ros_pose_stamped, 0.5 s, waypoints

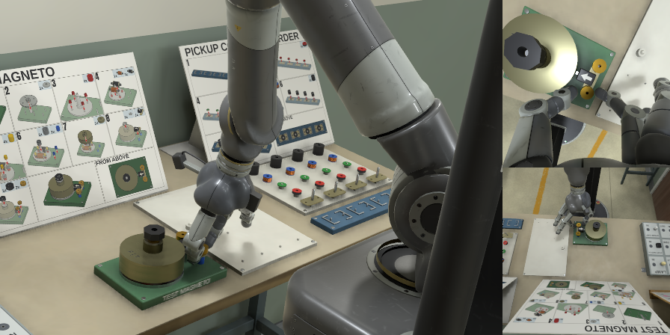R 513 -39 48, 26 3 -96, 35 -93 7, 31, tips 0 -28 176, 30 117 163, 0 26 178, -30 117 163. Camera -412 871 778, 62 -68 -40, -70 -71 11
pose: {position: {x: 0.5128, y: -0.0389, z: 0.0481}, orientation: {x: 0.974, y: 0.182, z: 0.132, w: 0.011}}
gripper: {position: 0.0306}
thumb: {thumb_x: 0.0000, thumb_y: -0.0278, thumb_z: 0.1759}
index: {index_x: 0.0303, index_y: 0.1173, index_z: 0.1626}
middle: {middle_x: 0.0000, middle_y: 0.0260, middle_z: 0.1780}
ring: {ring_x: -0.0303, ring_y: 0.1173, ring_z: 0.1626}

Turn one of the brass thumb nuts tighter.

pose: {position: {x: 0.5137, y: -0.0417, z: 0.0477}, orientation: {x: 0.876, y: 0.462, z: 0.134, w: -0.028}}
gripper: {position: 0.0302}
thumb: {thumb_x: 0.0000, thumb_y: -0.0274, thumb_z: 0.1763}
index: {index_x: 0.0303, index_y: 0.1246, index_z: 0.1570}
middle: {middle_x: 0.0000, middle_y: 0.0264, middle_z: 0.1780}
ring: {ring_x: -0.0303, ring_y: 0.1246, ring_z: 0.1570}
